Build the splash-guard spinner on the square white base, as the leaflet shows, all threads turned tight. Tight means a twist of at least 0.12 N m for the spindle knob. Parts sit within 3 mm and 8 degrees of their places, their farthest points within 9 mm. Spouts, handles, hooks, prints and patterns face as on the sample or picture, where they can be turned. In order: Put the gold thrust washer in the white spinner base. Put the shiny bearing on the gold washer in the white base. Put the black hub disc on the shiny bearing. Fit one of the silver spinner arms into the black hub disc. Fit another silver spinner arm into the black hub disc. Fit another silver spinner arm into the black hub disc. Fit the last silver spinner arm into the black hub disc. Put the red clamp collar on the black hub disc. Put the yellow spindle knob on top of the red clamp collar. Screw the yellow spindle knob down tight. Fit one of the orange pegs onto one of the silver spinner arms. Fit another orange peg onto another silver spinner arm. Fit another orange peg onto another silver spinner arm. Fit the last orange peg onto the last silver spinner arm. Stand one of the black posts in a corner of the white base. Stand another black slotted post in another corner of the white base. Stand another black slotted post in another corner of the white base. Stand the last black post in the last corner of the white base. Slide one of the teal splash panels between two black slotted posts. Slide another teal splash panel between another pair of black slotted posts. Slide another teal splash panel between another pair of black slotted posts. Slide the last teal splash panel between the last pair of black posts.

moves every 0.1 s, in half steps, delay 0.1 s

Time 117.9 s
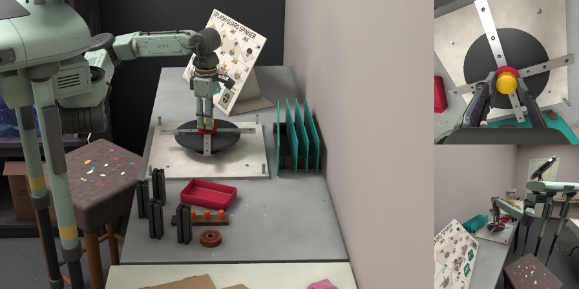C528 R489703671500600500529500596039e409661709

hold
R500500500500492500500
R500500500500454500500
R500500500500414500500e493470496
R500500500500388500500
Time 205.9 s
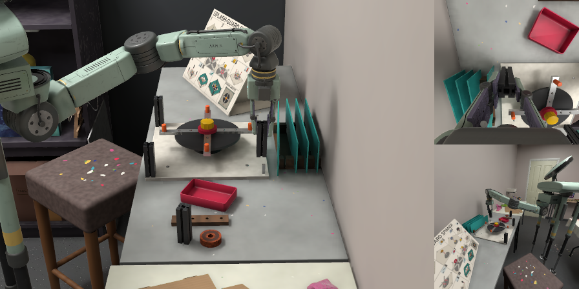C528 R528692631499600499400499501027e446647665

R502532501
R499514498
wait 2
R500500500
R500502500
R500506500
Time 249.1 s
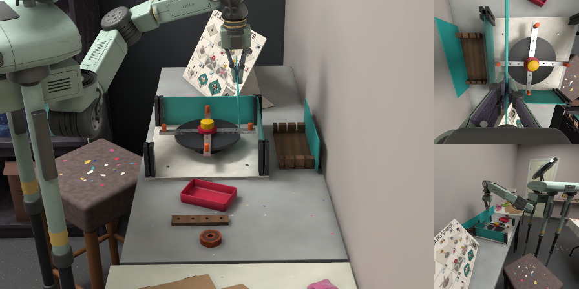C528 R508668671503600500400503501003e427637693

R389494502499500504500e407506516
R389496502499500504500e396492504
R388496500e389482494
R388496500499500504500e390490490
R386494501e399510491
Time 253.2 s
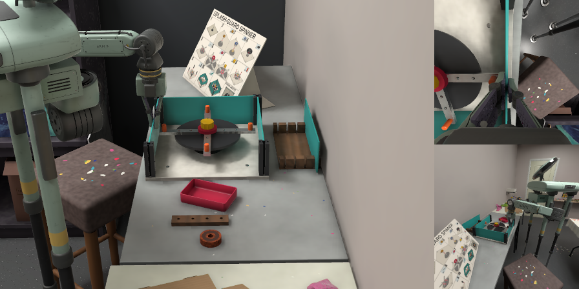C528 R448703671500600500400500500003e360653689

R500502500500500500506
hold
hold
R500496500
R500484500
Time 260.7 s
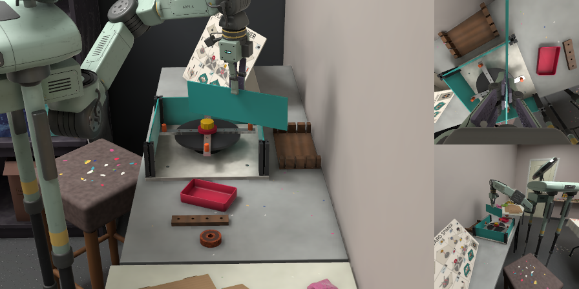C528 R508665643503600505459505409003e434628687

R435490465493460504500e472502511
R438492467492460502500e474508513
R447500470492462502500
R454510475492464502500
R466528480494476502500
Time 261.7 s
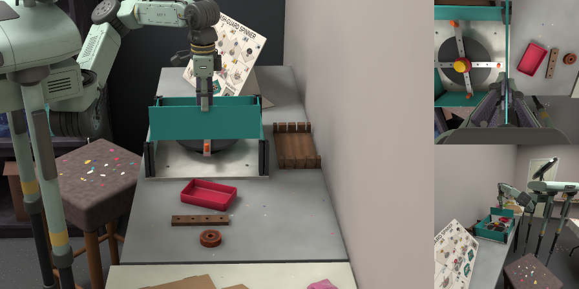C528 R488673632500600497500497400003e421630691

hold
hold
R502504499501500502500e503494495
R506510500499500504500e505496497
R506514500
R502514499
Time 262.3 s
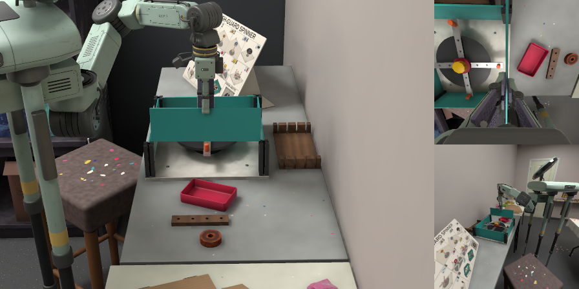C528 R489675632498600497500497400003e422630691

R498514499501500498500
R496516499499500498500
R498512501
R500508500
hold
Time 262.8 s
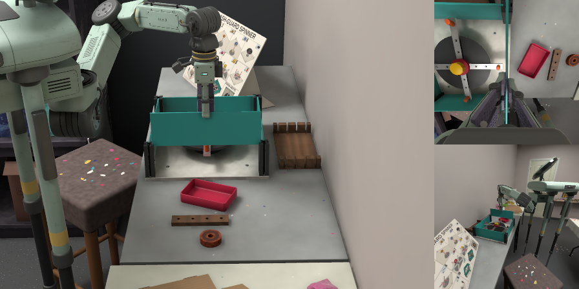C528 R489677632500600497500497400003e421631692

hold
R500520500500500500500
R502536499
R499554498
R498566499e516556521
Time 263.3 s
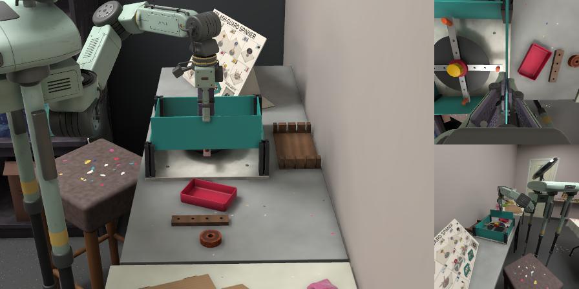C528 R489681632500600497500497400003e422632692

R498572499e520562520
R498574499
R495568497
R497558497
R504548499
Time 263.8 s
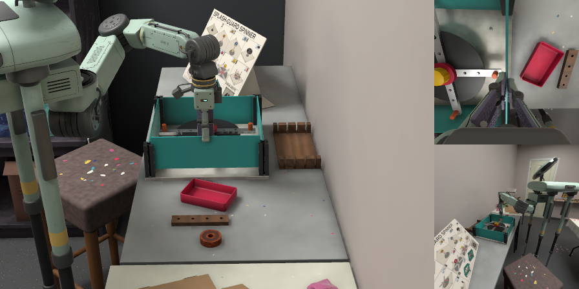C528 R488696631501600498500498400003e424643696

R504540499
R504528499
hold
hold
R502510499
R500504500500500500510
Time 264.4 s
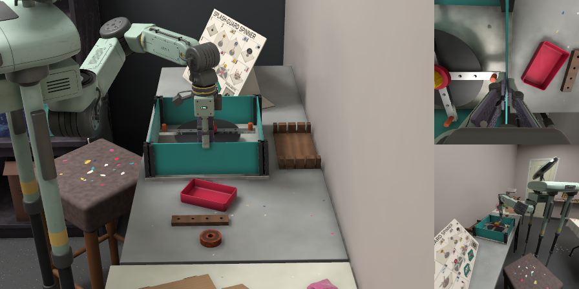C528 R488700631501600498500498400003e424646697

R499502498500500500506
hold
hold
R501496502
R501486502
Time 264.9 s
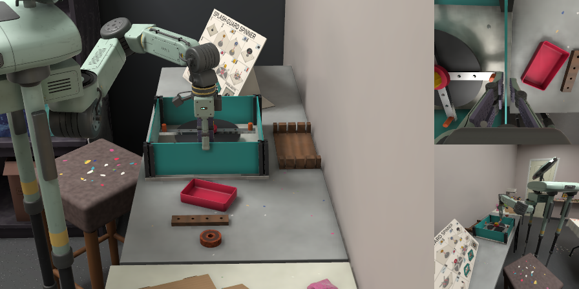C528 R488700631501600498500498400012e424646697

R500470500e497480495
R500446500e496472493
R500426500500500500518e497468490
R500416500e497464488
R500418500e498464486
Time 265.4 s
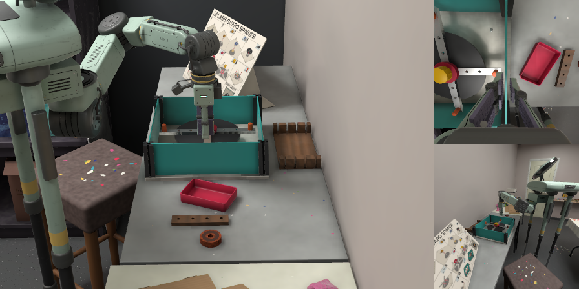C528 R488688631501600497500497400013e423639695

R500436500e501472487
R500456500e502480491
R500480500
hold
hold
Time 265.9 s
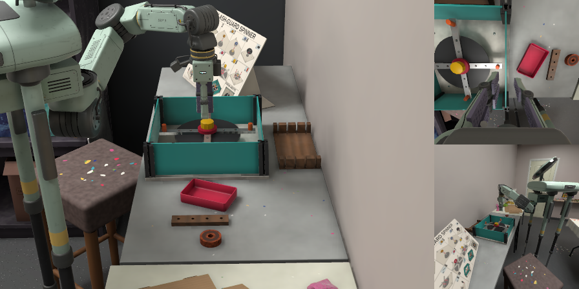C528 R488675631501600498500498400030e423634693

hold
hold
hold
hold
hold
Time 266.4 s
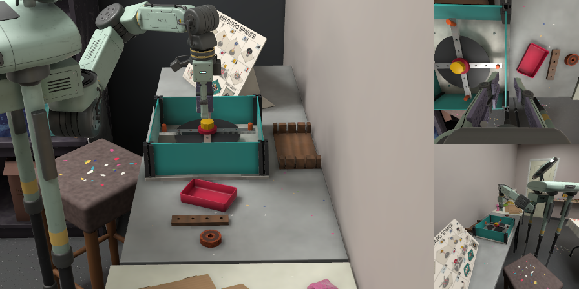C528 R488675631501600498500498400030e423634693

hold
hold
hold
hold
hold
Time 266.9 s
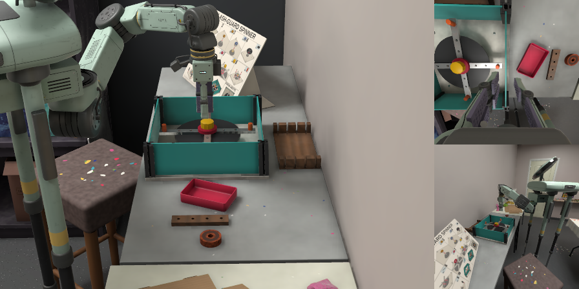C528 R488675631501600498500498400030e423634693

done
